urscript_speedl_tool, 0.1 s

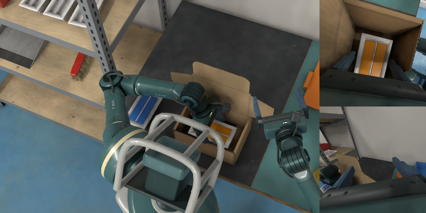R 204 1286 750, -10 14 98, 99 -8 11, 110. L 30 1554 788, 30 94 -15, -44 0 -90, 97. Base. Camera 1599, -9 86 50, 100 10 0

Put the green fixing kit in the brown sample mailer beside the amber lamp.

speedl(in_tool([0.000, 0.000, 0.000, 0.00, 0.00, 0.00]), a=5) # right
rq_move(0) # right
speedl(in_tool([0.033, 0.008, -0.188, 0.02, 0.01, -0.07]), a=5) # left
rq_move(52) # left
set_base([0.000, 0.000, 0.00])
